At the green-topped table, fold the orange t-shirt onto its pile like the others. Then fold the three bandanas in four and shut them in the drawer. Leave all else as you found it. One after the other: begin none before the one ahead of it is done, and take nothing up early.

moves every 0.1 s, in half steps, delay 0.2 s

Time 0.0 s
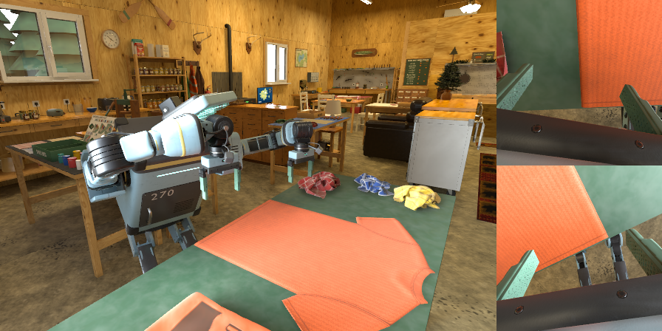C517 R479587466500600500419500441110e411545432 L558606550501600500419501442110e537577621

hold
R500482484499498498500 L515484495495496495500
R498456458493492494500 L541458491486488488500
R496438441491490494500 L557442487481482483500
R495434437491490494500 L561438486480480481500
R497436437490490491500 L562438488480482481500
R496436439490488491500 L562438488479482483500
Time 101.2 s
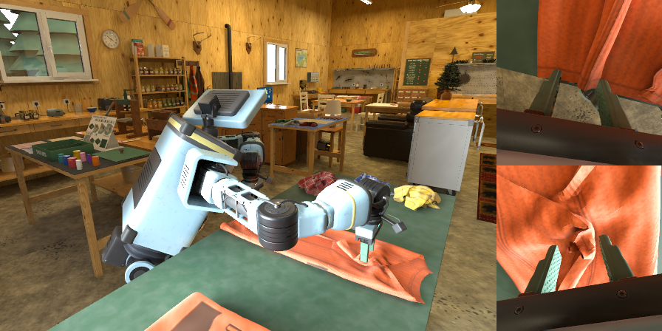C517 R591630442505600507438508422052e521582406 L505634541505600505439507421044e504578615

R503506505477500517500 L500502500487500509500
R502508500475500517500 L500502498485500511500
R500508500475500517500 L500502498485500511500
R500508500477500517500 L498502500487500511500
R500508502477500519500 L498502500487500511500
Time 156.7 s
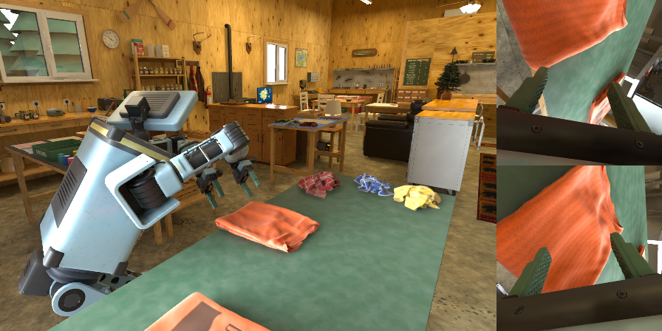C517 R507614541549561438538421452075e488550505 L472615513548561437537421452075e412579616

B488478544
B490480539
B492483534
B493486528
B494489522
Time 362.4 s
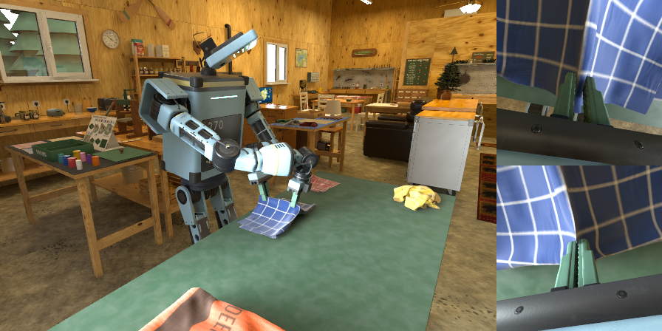C517 R546625522481597513559501581002e481565503 L521625542524596482441500420012e538594618

hold
R500530502 L500528500
R500558502502500499500 L500556500e498506516
R500568502 L500568502
R502560500 L500560500500502500530
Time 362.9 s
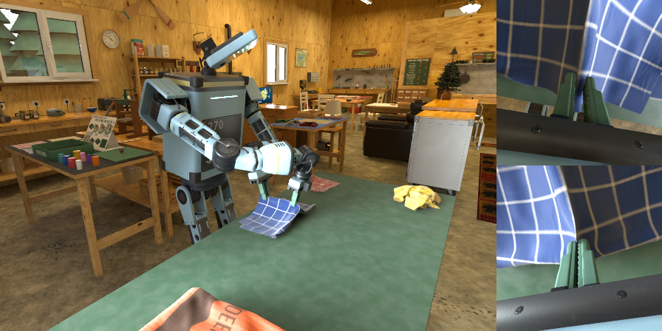C517 R546626522481597513559501581002e481565504 L521626541524596483441500420012e537594618

R500540502 L503536503
L509508506
L507498504
hold
hold
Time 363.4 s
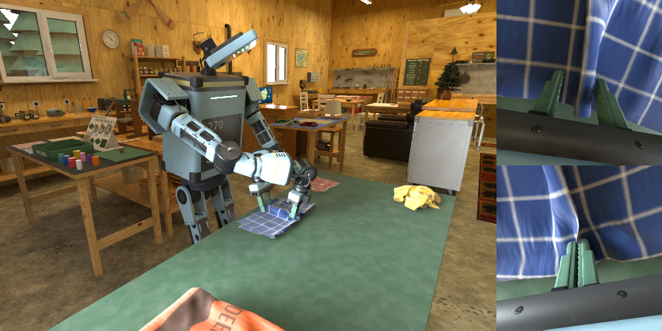C517 R546638523482597514559500581002e481569509 L522638542524596483440500420042e537596622

R500500500500502500500
hold
hold
L500504498500498502489
L501506496
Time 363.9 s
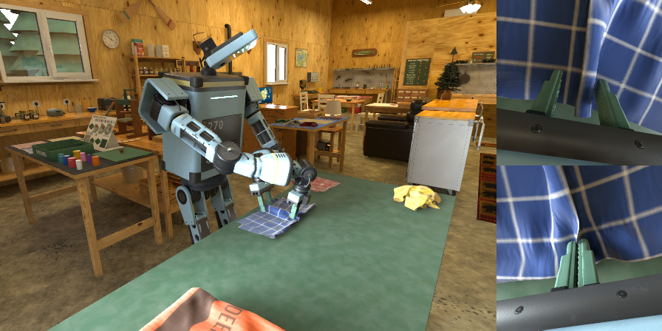C517 R546638522482597514560500580002e481569509 L522638542524596483440500420042e537596622

L500506498
hold
hold
L500500500
hold
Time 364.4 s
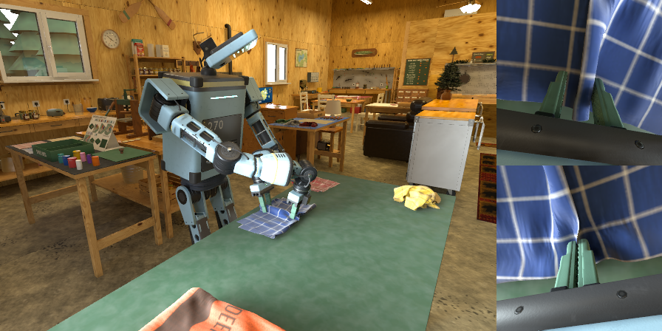C517 R546638522482597514560500580002e481569509 L522639542523596483441500419031e537596622

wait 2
L500502500
L500504500
L500504500
L500504500
L500504500
L498504500
hold
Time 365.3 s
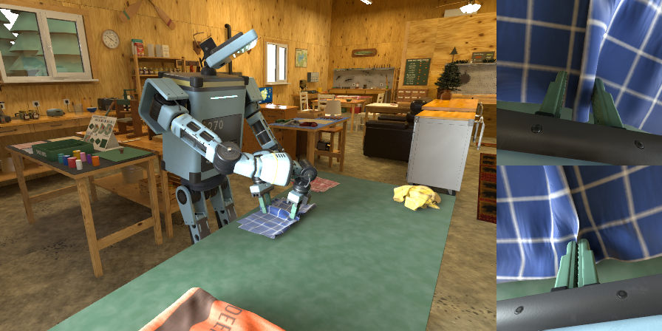C517 R546638522482597514560500580002e481569509 L522639542523596483441500419031e537596622

hold
hold
L500502500500500500510
hold
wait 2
L500502500500500500510
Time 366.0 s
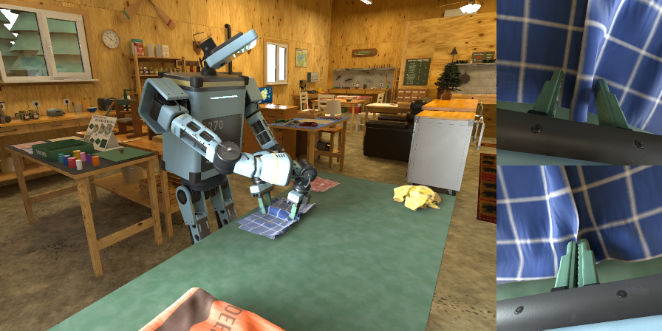C517 R546638522482597514560500580002e481569509 L522640542523596483441500420041e536596622

hold
hold
hold
L500502502500500500510
hold
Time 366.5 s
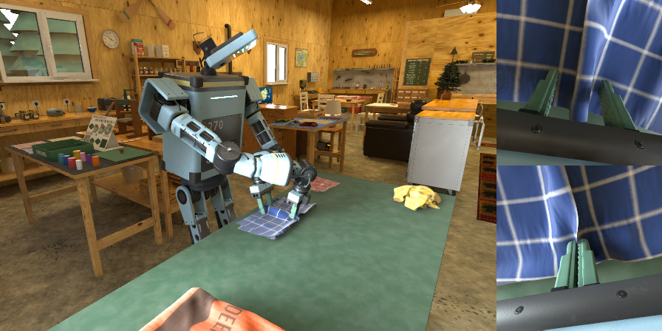C517 R546638522482597514560500580002e481569509 L522640541523596483441500420051e536596622

hold
hold
L502502500500500500510
hold
hold
hold
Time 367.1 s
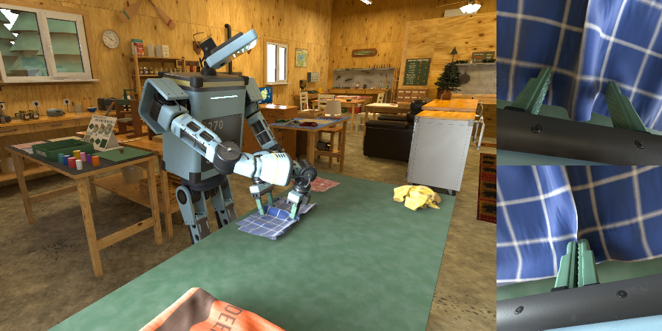C517 R546638522482597514560500580002e481569509 L522640542523596483441500420070e536596622

L500502500500500500510
hold
hold
hold
L500502500500500500510
hold
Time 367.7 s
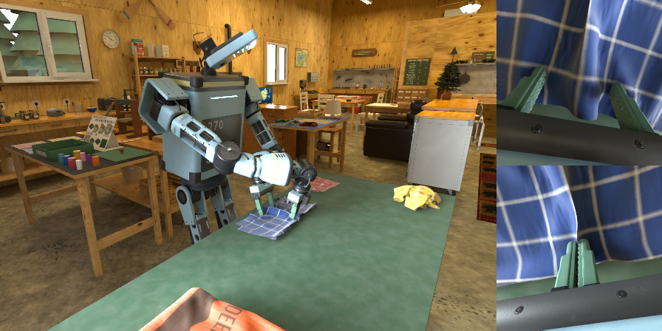C517 R546638522482597514560500580002e481569509 L522640542524596483441500420080e536596622

hold
hold
L500502500500500502510
hold
hold
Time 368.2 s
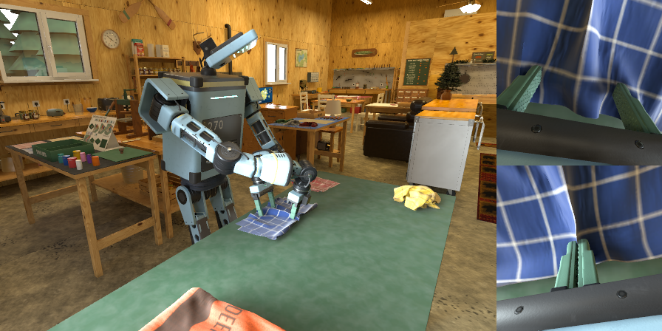C517 R546638522482597514560500580002e481569509 L522640542524596483441500420097e536596622

hold
L502502500500500500510
hold
hold
hold
hold
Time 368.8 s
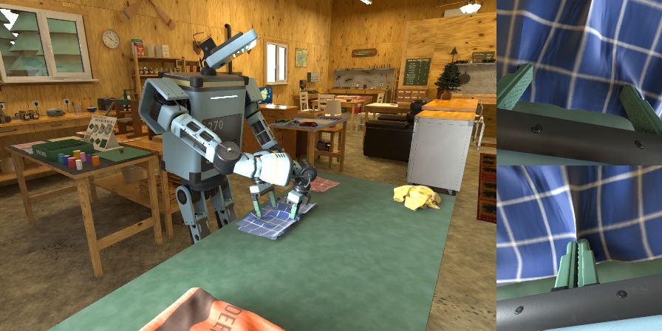C517 R546638522482597514560500580002e481569509 L522640542523596483441500420110e536596622

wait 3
L500494500
L501486502498500500490
L505488505498500500490
L510496511500500500466
hold
hold
R500500500 L500504500
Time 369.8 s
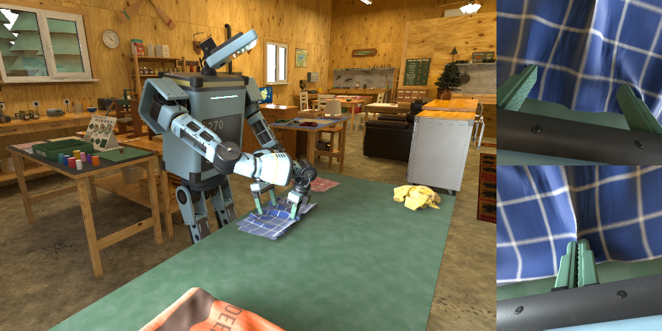C517 R546638522482597514560500580002e481569509 L523638543523596482441500420093e538596624

L500508500
L500508500
hold
L500500500
hold
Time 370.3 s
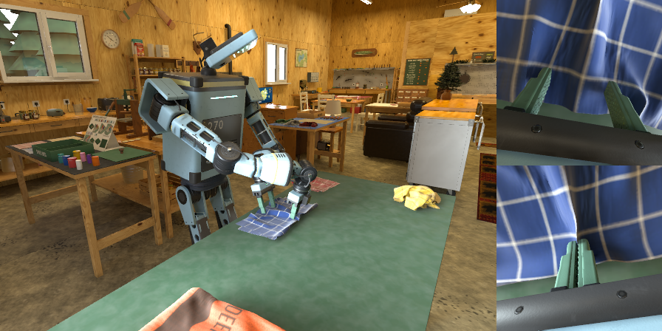C517 R546638522482597514560500580002e481569509 L523639543523596482441500420068e537596624

hold
L500502500
L500506500
L500508500
L500506500
L500506500
L500506500500500500490
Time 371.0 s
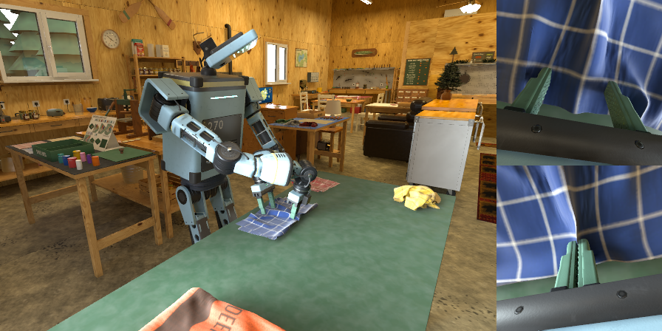C517 R546638522482597514560500580002e481569509 L523639543523596482440500420068e537596624

L500506500500500500490
L500506500500500500496
hold
L500504500500500500491
hold
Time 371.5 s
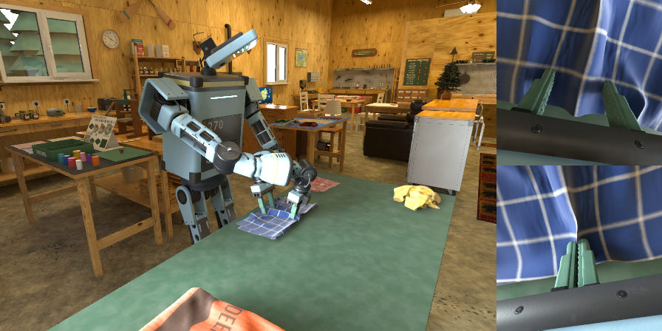C517 R546638522482597514560500580002e481569509 L523640543524595482441500420060e537596624

hold
hold
L502506500500500502493
hold
L500504502
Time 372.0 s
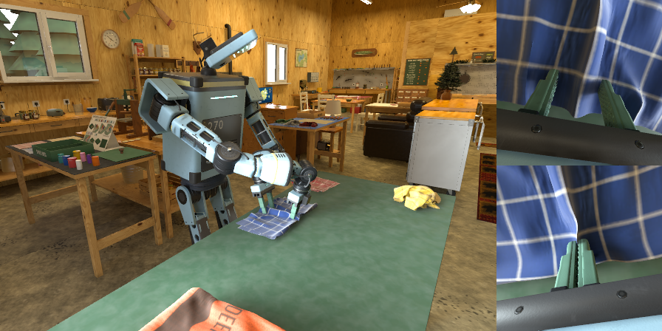C517 R546638522482597514560500580002e481569509 L523640543524595482440500420051e537596624

hold
L500506500500500500492
hold
hold
L500504500
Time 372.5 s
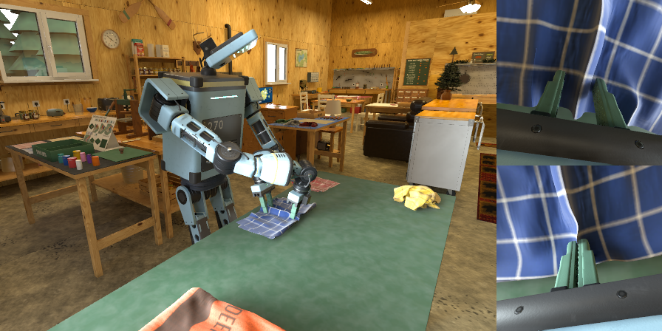C517 R546638522482597514560500580002e481569509 L524640543524596482441500420036e537596624

L500504500500500500493
hold
L500506500
hold
L500504500500500500491
hold
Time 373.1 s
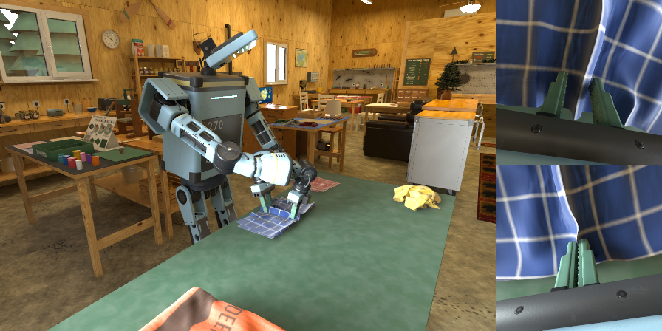C517 R546638522482597514560500580002e481569509 L524640543524595482440500420029e537596624

L500506500
hold
L500504502500500502493
hold
L500506500
hold
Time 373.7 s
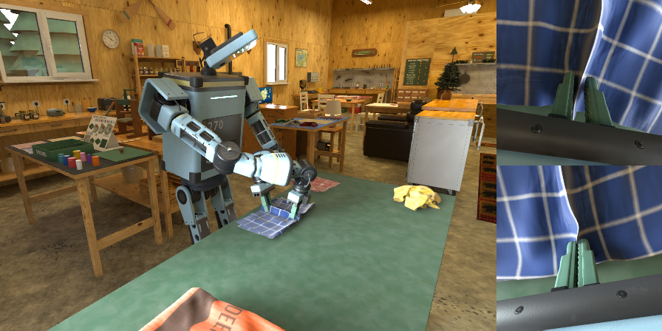C517 R546638522482597514560500580002e481569509 L523640543524595482440500420014e537596624

L500506500500500500494
hold
L501504502502500500495
hold
L502506500
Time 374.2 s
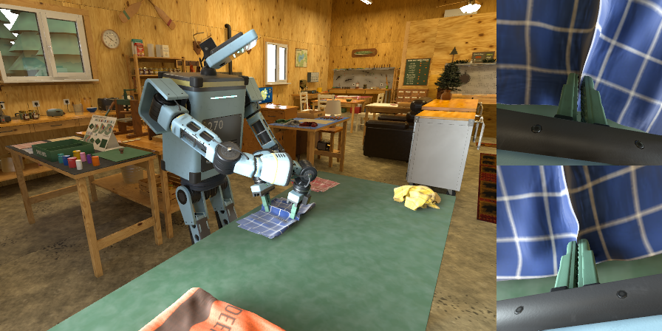C517 R546638522482597514560500580002e481569509 L523640543523595482440499420003e537596624

hold
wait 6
R502480500 L500488502
R502462500500502500500 L500472502500502500500
R502452499500504500500 L500460498500504498500
R500454500500504500500 L498460500500504498500
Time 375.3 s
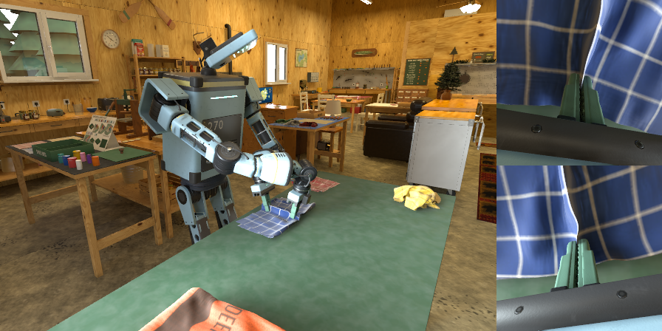C517 R546637523482597514560500580002e481569508 L523639543523596482440500420003e537596624

R500456500500504500500 L498460500500504500500
R500456500500504500500 L498462500500504500500
R500454500500504500500 L498460500500504500500
R500458500 L498464500500504500500
R500476500501502502500 L498478500
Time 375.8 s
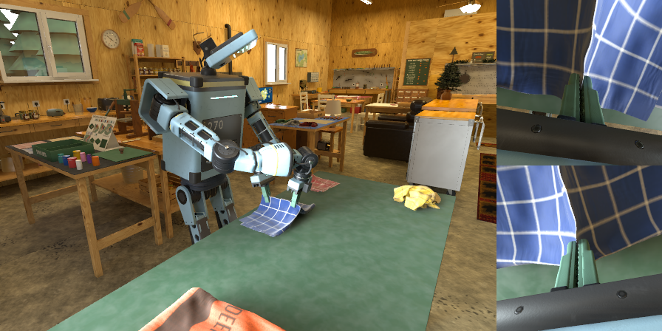C517 R547624523483598514563500578002e480566503 L523628543523595481437500422003e539594622

hold
R502500500500500500500
hold
R500500502
hold
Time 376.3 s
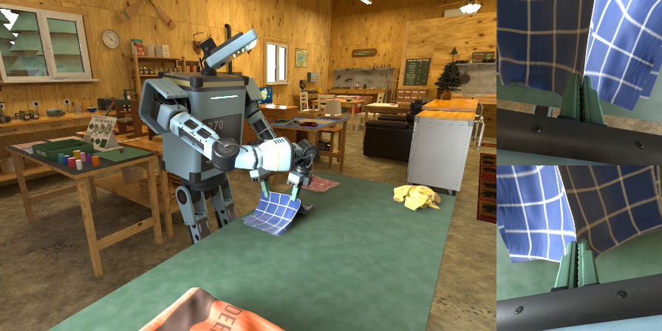C517 R547618523483597515564500577002e481564502 L523623543523595481436500423003e540594620

hold
hold
R500474498500502500500 L502474500502502500500
R500450498 L502448500e513484480
R500438498500502500500 L500436498500502502500e523474475
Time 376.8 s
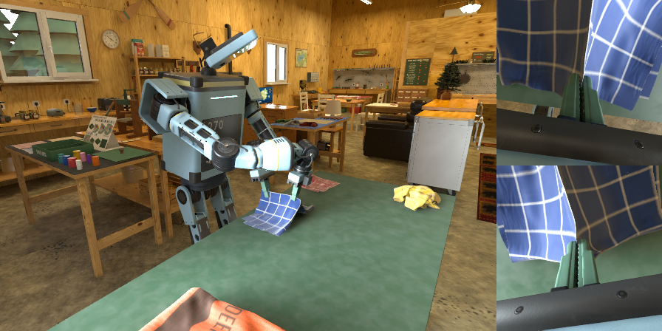C517 R547618523483597515564500577002e480564502 L523622543523596481436500423003e540594620

R499442498e506470485 L500438500e533466473
R500442498500502502500e507460479 L502438500502502500500e544452470
R500440498500504500500e508450475 L504438499502504500500e553438469
R501442494500508500500e505446472 L508442500502508500500e551440477
R501444488500514500500e502446474 L512444501500512500500e546440486
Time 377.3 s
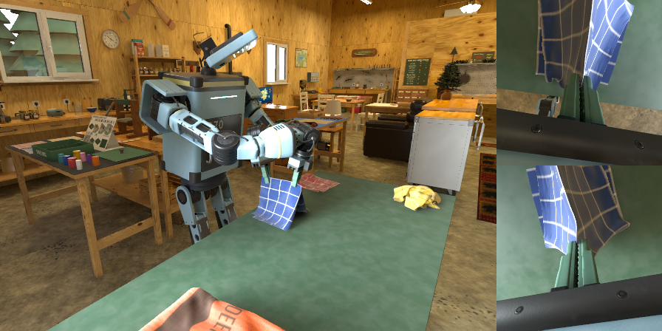C517 R547601522483598514566500575002e482556498 L523605543522596481434500425003e547585613

R501444488501516502500e501456480 L513444499500516500500e547436491
R503446488502516500500e500460484 L515446499500518502500e548428495
R499468487500518500500e494470482 L516468502501518502500e544438506
R497486489500522500500e490486481 L516488502500522500500e537450517
R494498490500524500500e487500485 L516498502500524500500e532458522
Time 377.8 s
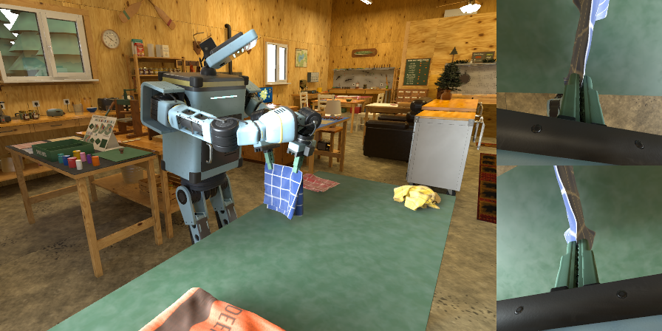C517 R547586519485597517575500566002e482543491 L527590543519596478425500434003e561567609

R494498490500522500500 L516498504500522500500e527460523
R494496490500522500500 L516496504500522500500e521472524
R494498490500522500500 L514498503500524500500e515486522
R494498490500522500500 L514498503500522500500
R495496488500524500500 L516496502500522500500
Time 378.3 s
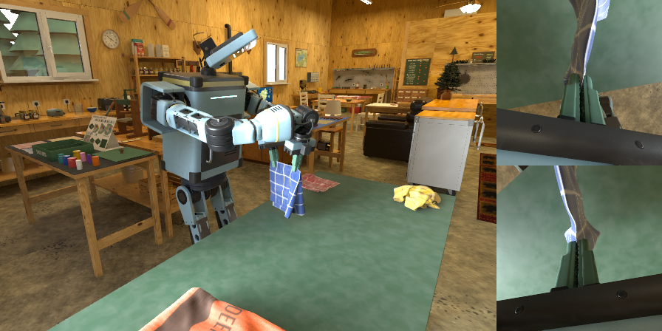C517 R545585516490597520589500547002e478542486 L531589544514596475411500454003e570556616

R497498489500524498500 L519496496498524500500
R498500489499522498500 L524500493499522498500
R500500490499522496500 L525500492499522496500
R500500490499522496500 L525500492497522495500
R500502490499522496500 L525500492497522495500
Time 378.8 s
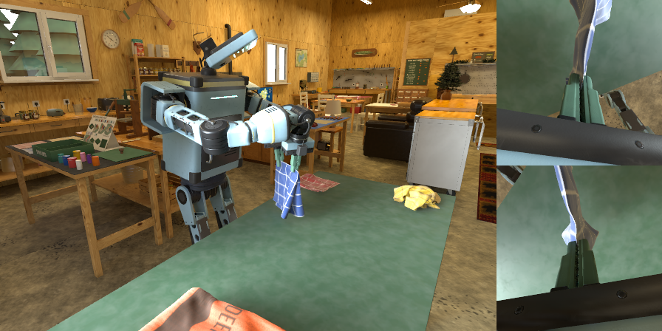C517 R545584514496598521596498526002e474544482 L537588543510595472404502474003e572553621

R500500490499522496500 L525500492497524495500
R501500488497524495500 L526500494499524496500
R499500487497524495500 L524500493499522496500e501500513
R498500489499522496500 L525500492497522495500e501502513
R500500490499522496500 L525500492497522495500
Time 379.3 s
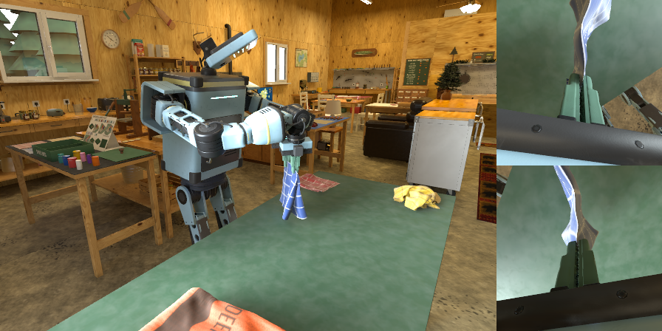C517 R545585511504598519600494507002e470545480 L543588541507595468400505493003e574552625

R500502490499522498500 L525500492499522496500
R500498490499522496500 L525498492499522496500
R503500488499522494500 L528500488499522496500
R504500491499522494500 L529500482499522494500
R506500491502522492500 L529500480500522492500
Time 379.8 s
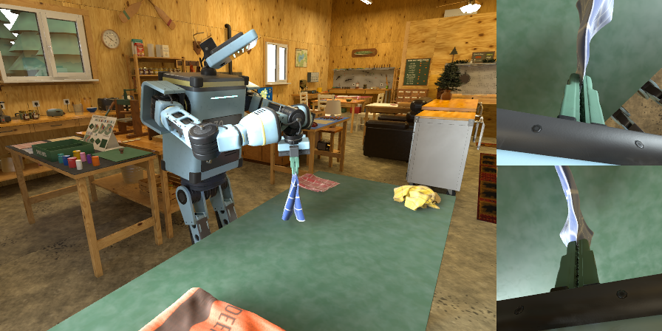C517 R545584508512598516598490486002e467546477 L550588539504594466401510514003e575551628

R508500492502522492500 L529500480500522492500
R506502491502524492500 L529500480500522492500
R508500492500522492500 L529500480502522492500
R506500491500522492500 L529500482502522492500
R506500491502522492500 L529500480500522492500
